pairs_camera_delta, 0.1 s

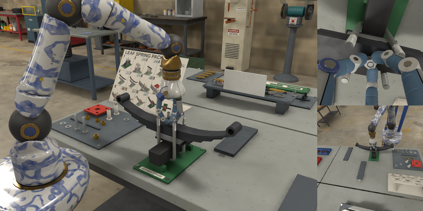R 44 49 996, 2 93 38, -59 -30 75, 12, tips 0 -13 146, 13 4 146, -11 10 145. Base. Camera 1441, -2 -93 -38

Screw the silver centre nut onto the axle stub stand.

position x=+0 y=+3 z=+2 rotation rx=+0.0 ry=+26.4 rz=+10.6 grip=-12 thumb thumb_x=+0 thumb_y=+11 thumb_z=-5 index index_x=-15 index_y=-2 index_z=-7 middle middle_x=+8 middle_y=-12 middle_z=-6 | base forward=+0 left=+0 turn_left=+0.0
